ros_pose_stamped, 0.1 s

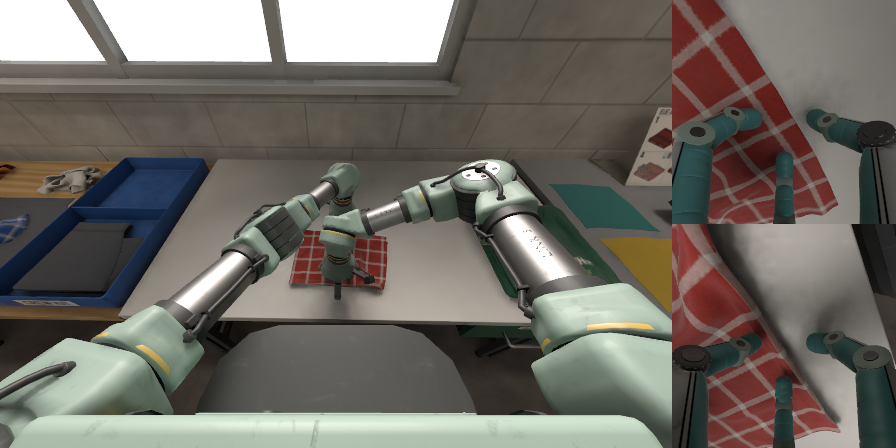R 412 -8 843, -1 0 -100, -46 89 0, 48, tips 0 -32 146, 28 16 147, -28 16 146. L 611 -20 842, -1 0 -100, 100 -6 -1, 48, tips 0 32 147, 28 -16 146, -28 -16 146. Base. Head 0 49. Camera 106 -1 1464, 66 0 -75, 0 -100 0
right_pose: {position: {x: 0.4118, y: -0.0075, z: 0.8432}, orientation: {x: 0.236, y: -0.972, z: -0.001, w: 0.003}}
right_gripper: {position: 0.0483}
right_thumb: {thumb_x: 0.0000, thumb_y: -0.0321, thumb_z: 0.1464}
right_index: {index_x: 0.0279, index_y: 0.0161, index_z: 0.1465}
right_middle: {middle_x: -0.0279, middle_y: 0.0159, middle_z: 0.1464}
left_pose: {position: {x: 0.6112, y: -0.0202, z: 0.8418}, orientation: {x: -0.727, y: -0.687, z: 0.002, w: 0.002}}
left_gripper: {position: 0.0479}
left_thumb: {thumb_x: 0.0000, thumb_y: 0.0320, thumb_z: 0.1466}
left_index: {index_x: 0.0276, index_y: -0.0156, index_z: 0.1464}
left_middle: {middle_x: -0.0281, middle_y: -0.0156, middle_z: 0.1462}
base: {forward: 0.0000, left: 0.0000, turn_left: 0.000}
head: {pan: 0.000, tilt: 0.850}

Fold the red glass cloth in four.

right_pose: {position: {x: 0.4120, y: -0.0069, z: 0.8346}, orientation: {x: 0.236, y: -0.972, z: -0.001, w: 0.002}}
right_gripper: {position: 0.0480}
right_thumb: {thumb_x: 0.0000, thumb_y: -0.0316, thumb_z: 0.1464}
right_index: {index_x: 0.0280, index_y: 0.0162, index_z: 0.1465}
right_middle: {middle_x: -0.0279, middle_y: 0.0161, middle_z: 0.1463}
left_pose: {position: {x: 0.6121, y: -0.0198, z: 0.8334}, orientation: {x: -0.727, y: -0.687, z: 0.001, w: 0.001}}
left_thumb: {thumb_x: 0.0000, thumb_y: 0.0316, thumb_z: 0.1466}
left_index: {index_x: 0.0282, index_y: -0.0155, index_z: 0.1463}
left_middle: {middle_x: -0.0282, middle_y: -0.0155, middle_z: 0.1462}
base: {forward: 0.0000, left: 0.0001, turn_left: 0.000}
